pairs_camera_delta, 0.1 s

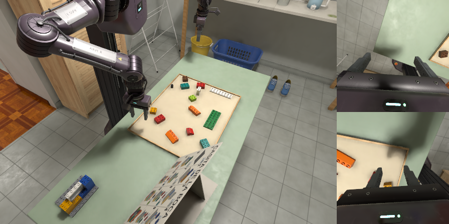R -134 17 940, -1 68 74, -96 -20 17, 54. L 196 -487 1286, -1 68 74, -22 72 -66, 110. Base. Camera 795, 1 -68 -74

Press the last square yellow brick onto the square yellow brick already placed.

R: position x=+26 y=-29 z=+35 rotation rx=+0.4 ry=-1.6 rz=-1.6 | L: position x=+0 y=+0 z=+0 rotation rx=-0.1 ry=+0.0 rz=+0.0 | base forward=+0 left=+0 turn_left=+0.0
